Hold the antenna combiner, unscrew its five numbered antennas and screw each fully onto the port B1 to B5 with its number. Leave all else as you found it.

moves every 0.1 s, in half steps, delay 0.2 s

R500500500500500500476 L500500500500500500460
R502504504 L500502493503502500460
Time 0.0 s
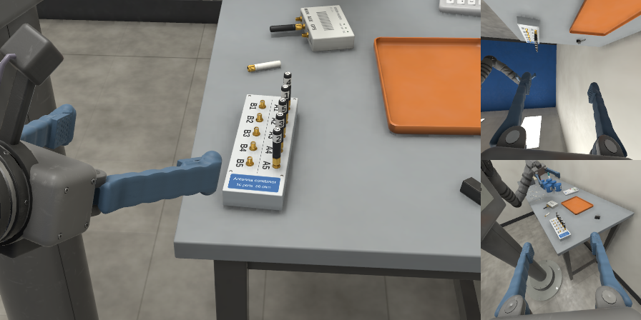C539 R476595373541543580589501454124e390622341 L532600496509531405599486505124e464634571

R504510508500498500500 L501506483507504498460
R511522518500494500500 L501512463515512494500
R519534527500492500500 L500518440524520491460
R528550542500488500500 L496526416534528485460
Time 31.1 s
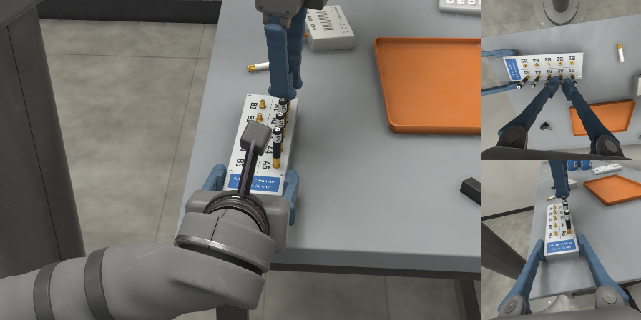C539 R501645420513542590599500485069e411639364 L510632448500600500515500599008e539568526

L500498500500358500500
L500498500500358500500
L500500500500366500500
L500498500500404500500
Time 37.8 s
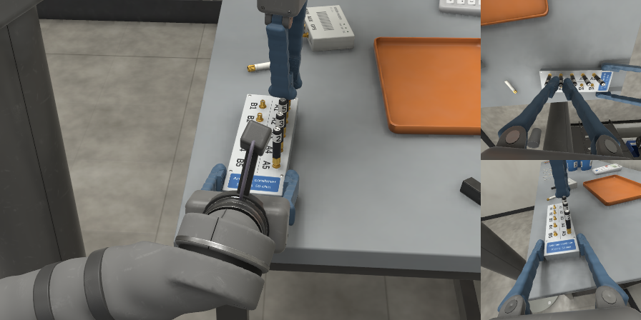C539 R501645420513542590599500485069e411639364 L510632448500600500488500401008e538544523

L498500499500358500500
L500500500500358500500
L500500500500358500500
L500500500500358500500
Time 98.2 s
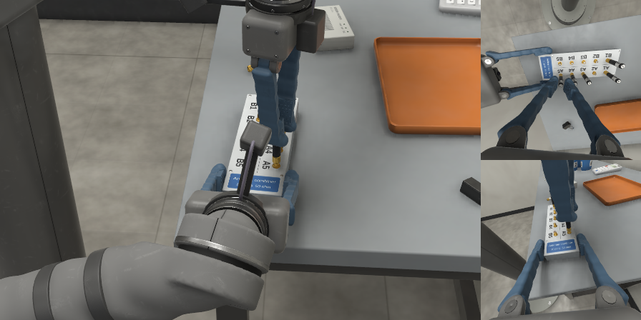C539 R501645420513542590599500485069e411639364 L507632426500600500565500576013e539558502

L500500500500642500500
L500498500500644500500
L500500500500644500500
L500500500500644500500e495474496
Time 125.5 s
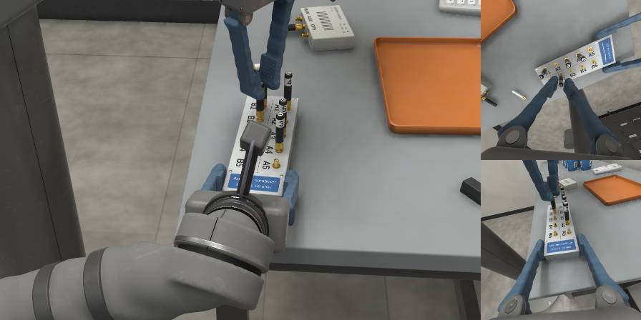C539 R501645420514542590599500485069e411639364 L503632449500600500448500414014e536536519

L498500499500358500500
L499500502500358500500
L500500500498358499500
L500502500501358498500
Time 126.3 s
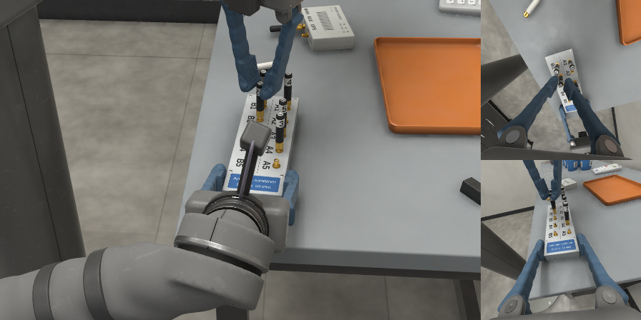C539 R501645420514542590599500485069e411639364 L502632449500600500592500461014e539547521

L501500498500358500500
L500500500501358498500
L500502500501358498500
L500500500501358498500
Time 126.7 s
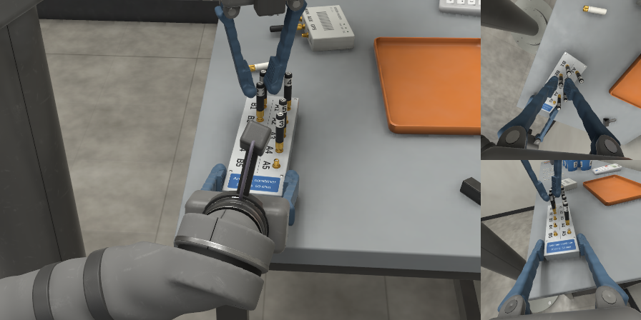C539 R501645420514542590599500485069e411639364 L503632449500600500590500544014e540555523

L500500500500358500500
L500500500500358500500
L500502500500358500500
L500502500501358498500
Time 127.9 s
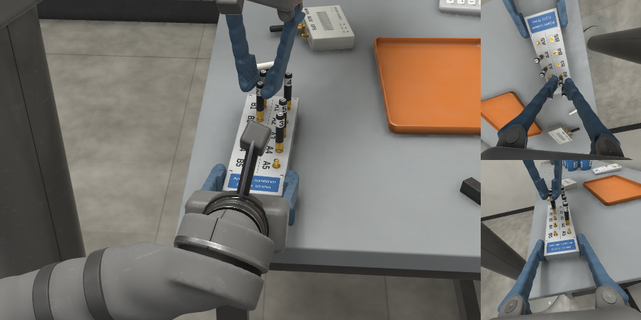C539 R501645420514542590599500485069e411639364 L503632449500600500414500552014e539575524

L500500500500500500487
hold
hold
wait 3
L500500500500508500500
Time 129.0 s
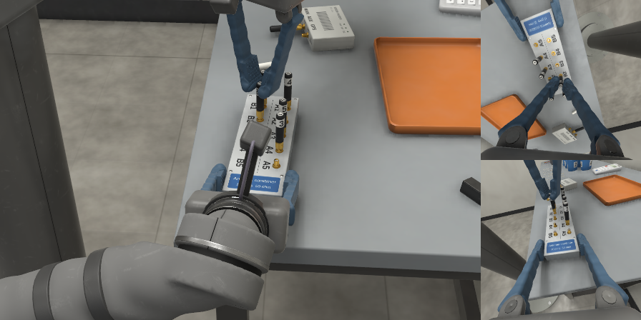C539 R501645420514542590599500485069e411639364 L503632449500600500429500571008e539572524

L500500500498642499500
L500500500498642499500
L500500500500642500500
L500500500500642500500
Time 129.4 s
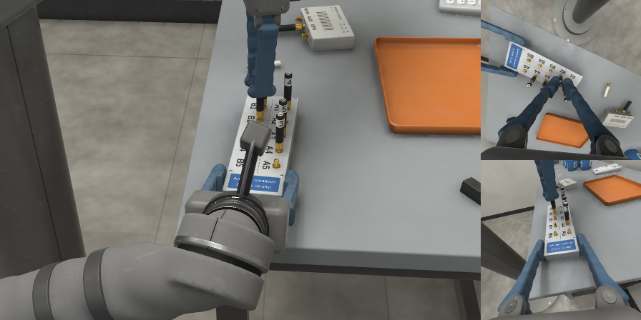C539 R501645420514542590599500485069e411639364 L503632449500600500506500600008e540564524

L500500500500642500500
L500500500500642500500
L500500500500642500500
L500500500500642500500
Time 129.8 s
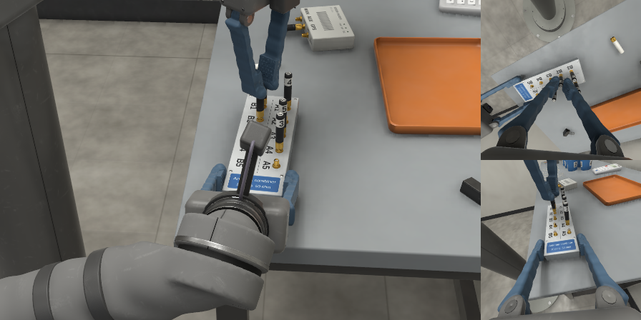C539 R501645420514542590599500485069e411639364 L503632449500600500585500552008e540556523

L500500500500642500500
L500500500500642500500
L500500500500642500500
L500500500499642502500
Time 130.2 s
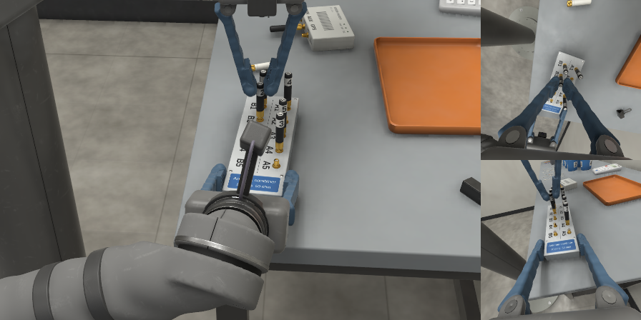C539 R501645420514542590599500485069e411639364 L503632449500600500598500480008e539549522

L500500500500642500500
L500500500500642500500e493458490
L500500500500642500500
L500500500500642500500
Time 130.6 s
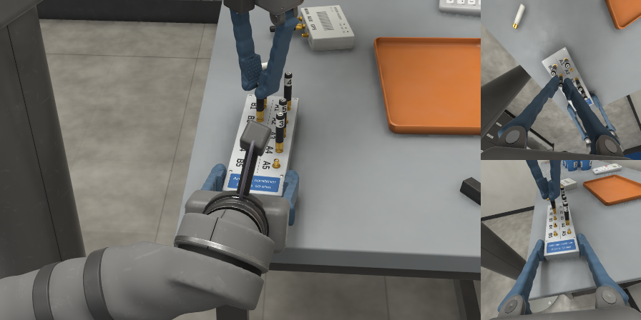C539 R501645420514542590599500485069e411639364 L503632449500600500549500413008e538543520

L500500500500642500500
L500500500500642500500
L500500500500642500500
L500500500500634500500
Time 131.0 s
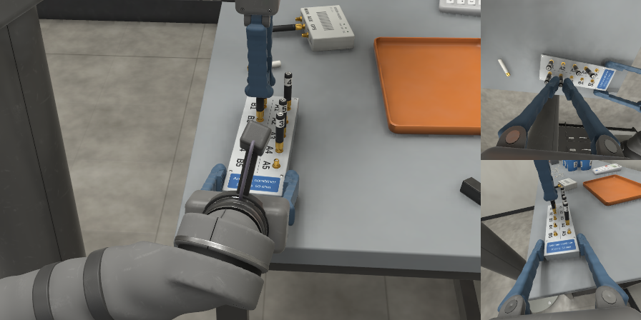C539 R501645420514542590599500485069e411639364 L503632449500600500456500410008e537537519

L500500500500596500500
hold
hold
hold
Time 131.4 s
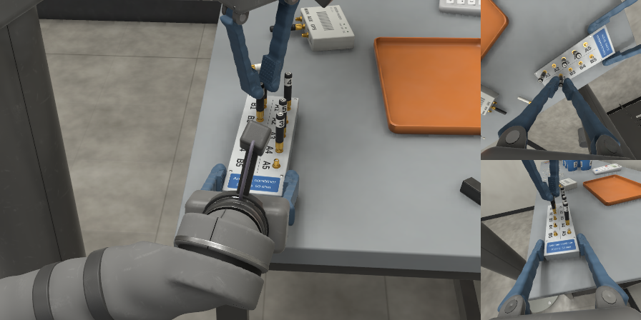C539 R501645420514542590599500485069e411639364 L503632449500600500418500443008e536533518

hold
L500500500500500500510
L500500500500500500505
hold
hold
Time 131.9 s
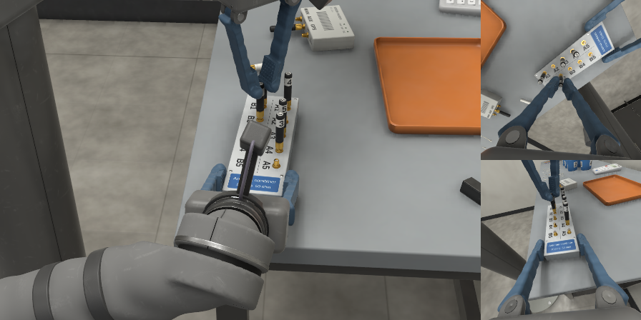C539 R501645420514542590599500485069e411639364 L503632449500600500417500444015e536533518

hold
hold
L500500500500492500500
L500500500500452500500
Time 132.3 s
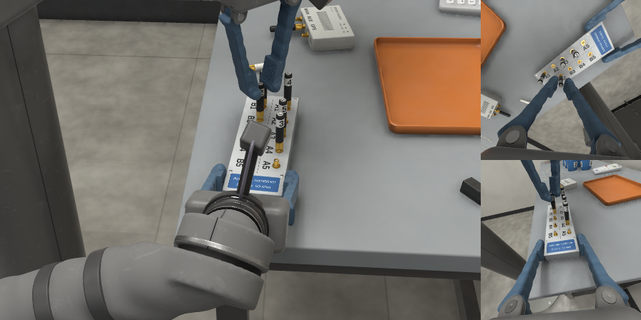C539 R501645420514542590599500485069e411639364 L503632449500600500417500444013e536533518

L500500500500408500500
L500500500500374500500
L500500500500362500500
L498500499501358498500
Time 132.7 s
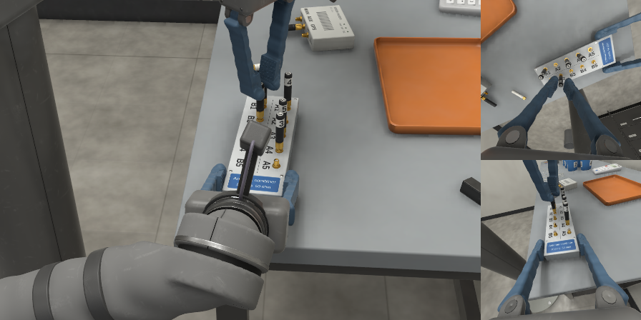C539 R501645420514542590599500485069e411639364 L503632449500600500448500414013e536536519

L500500500501358498500
L500500500500358500500
L500500500498358499500
L499502502498358499500
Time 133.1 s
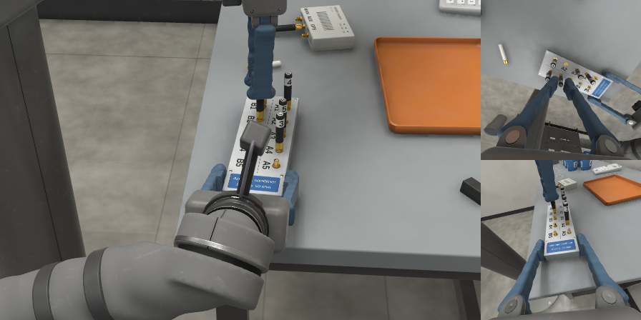C539 R501645420514542590599500485069e411639364 L503632449500600501531501405013e538541520

L500500500500358500500
L500500500500358500500
L500500500500358500500
L500502500501358498500
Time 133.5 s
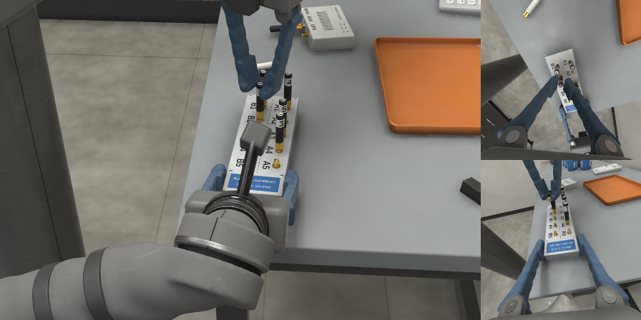C539 R501645420514542590599500485069e411639364 L503632449500600500592500461013e539548522

L500500500500358500500e503532502
L500500500500358500500
L500500500500358500500
L500500500500358500500
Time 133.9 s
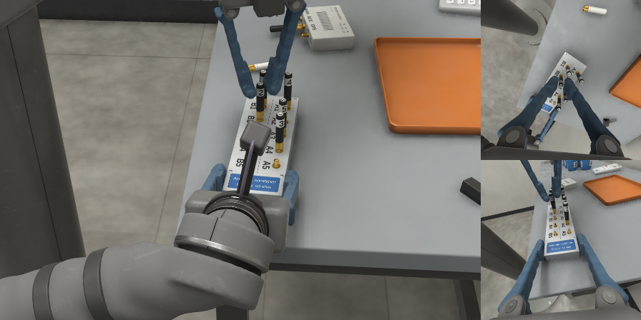C539 R501645420514542590599500485069e411639364 L503632449500600500590500544013e539554523

L500500500501358498500
L500500500501358498500
L500500500501358498500
L500502500500358500500
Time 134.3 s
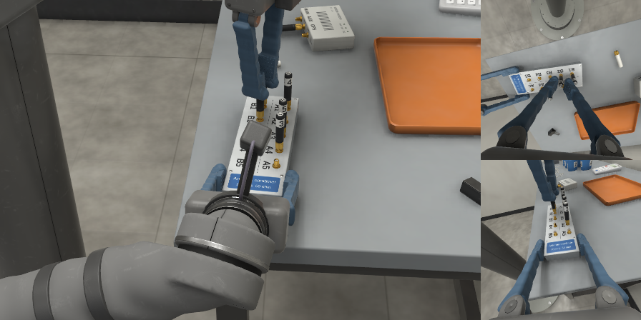C539 R501645420514542590599500485069e411639364 L503632449500600500525500597013e540561523

L500502500500358500500
L500500500500358500500
L500500500500364500500
L500500500500404500500
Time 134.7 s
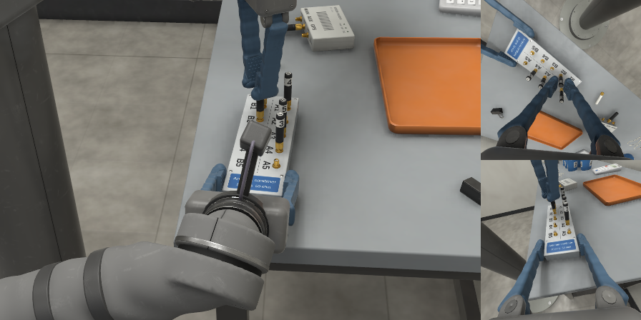C539 R501645420514542590599500485069e411639364 L503632449500600500443500582013e539570524

hold
hold
hold
hold
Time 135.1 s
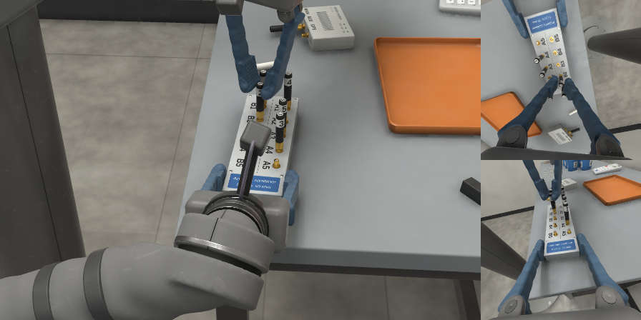C539 R501645420514542590599500485069e411639364 L503632449500600500414500552013e539574524

L500500500500500500487
hold
hold
hold
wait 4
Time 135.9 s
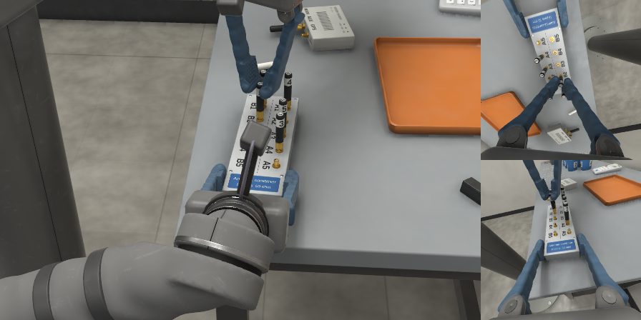C539 R501645420514542590599500485069e411639364 L503632449500600500414500552008e539574524

L500500500500508500500
L500500500500548500500
L500500500500594500500
L500500500500626500500
L500500500500638500500
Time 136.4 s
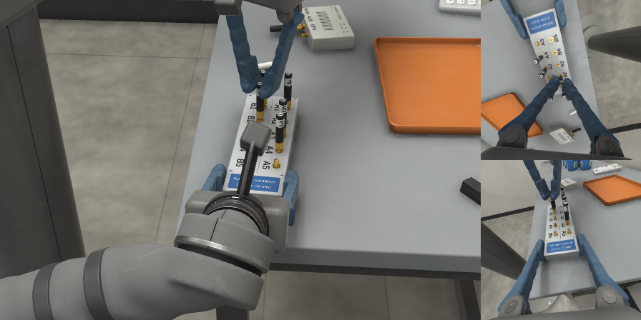C539 R501645420514542590599500485069e411639364 L503632449500600500429500571008e539572524

L500500500500640500500
L500500500500642500500
L500500500498642499500
L500500500498642499500
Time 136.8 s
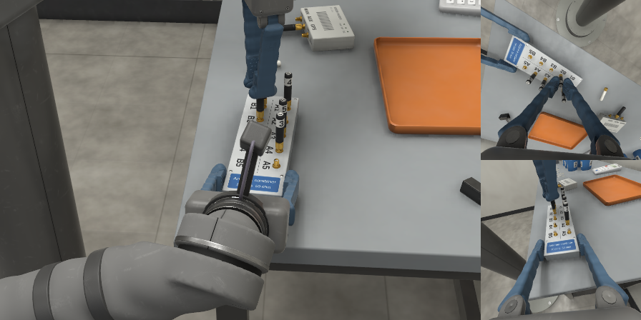C539 R501645420514542590599500485069e411639364 L503632449499600500495500600008e540563524

L500500500498642499500
L500500500500642500500
L500500500500642500500
L500500500500642500500
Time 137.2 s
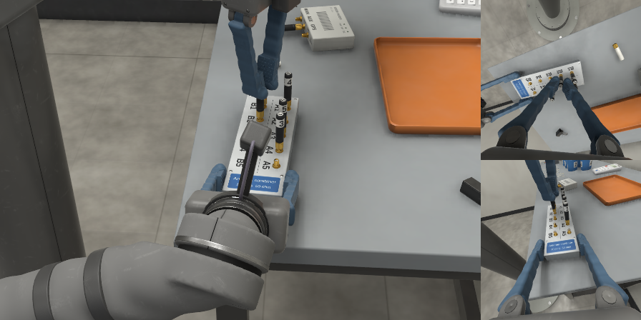C539 R501645420514542590599500485069e411639364 L503632449500600500579500561008e540556523

L500500500500642500500
L498500499500642500500
L500500500500642500500
L500500500500642500500
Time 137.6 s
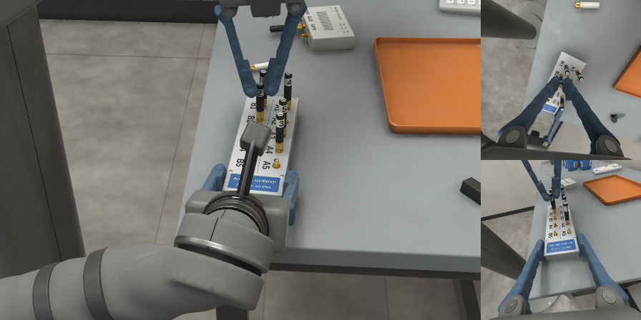C539 R501645420514542590599500485069e411639364 L503632449500600500598500480008e539549522

L500500500500642500500
L500500500500642500500
L500500500500642500500
L500500500500642500500
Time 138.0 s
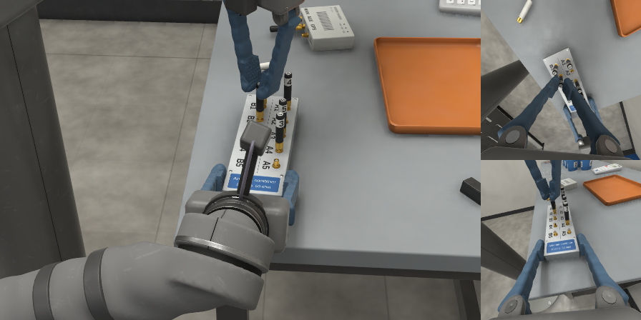C539 R501645420514542590599500485069e411639364 L503632449500600500558500419008e538543520

L500500500500642500500
L500500500500642500500
L500500500500644500500
L500500500500636500500
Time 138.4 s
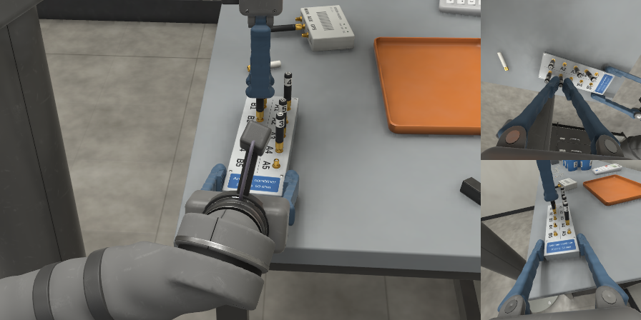C539 R501645420514542590599500485069e411639364 L503632449500600500466500406008e537537519

L500500500500596500500
hold
hold
hold
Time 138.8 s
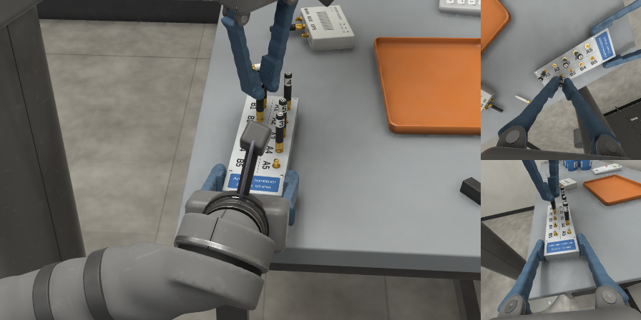C539 R501645420514542590599500485069e411639364 L503632449500600500419500442008e536533518

hold
L500500500500500500510
L500500500500500500505
hold
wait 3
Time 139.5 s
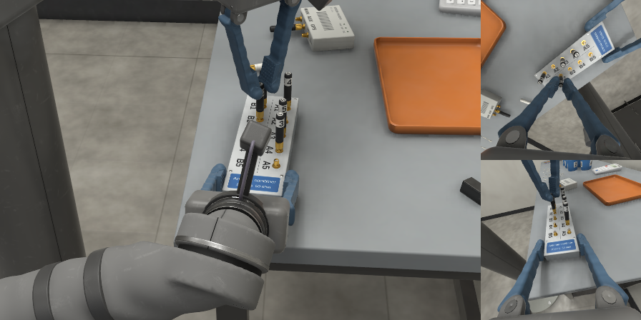C539 R501645420514542590599500485069e411639364 L503632449500600500417500444009e536533518

L500500500500492500500
L500500500500452500500
L500500500500408500500e505512504
L500500500500374500500
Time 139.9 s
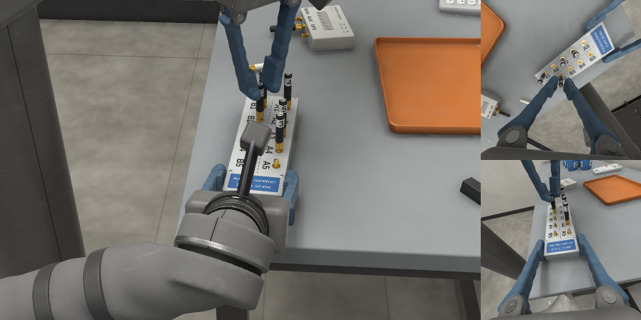C539 R501645420514542590599500485069e411639364 L503632449500600500419500442013e536534518

L500500500500362500500
L499500502500358500500
L500500500500358500500
L498500499501358498500
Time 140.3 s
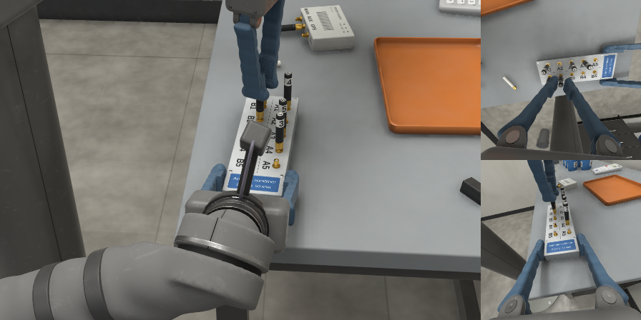C539 R501645420513542590599500485069e411639364 L503632449500600500489500401013e537538519

L500500500501358498500
L499500502500358500500
L500500500498358499500
L500500500498358499500
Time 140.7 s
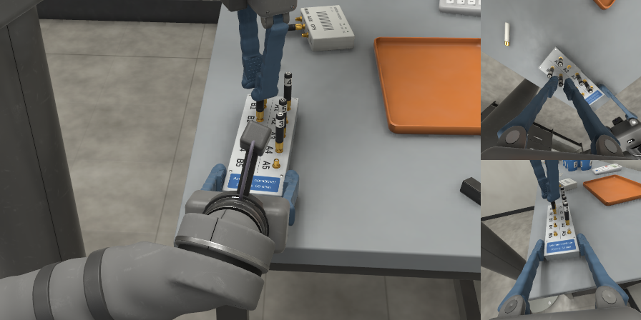C539 R501645420514542590599500485069e411639364 L502632449500600501559501419013e538544520

L500500500500358500500
L500500500500358500500
L500500500500358500500
L500500500501358498500
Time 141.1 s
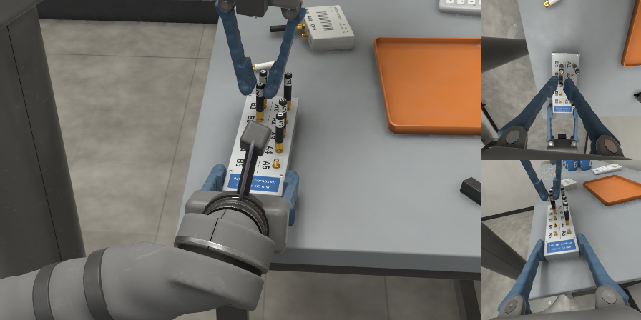C539 R501645420514542590599500485069e411639364 L502632449500600500600500492013e539550522

L500500500501358498500
L500500500500358500500
L500502500500358500500
L500502500500358500500
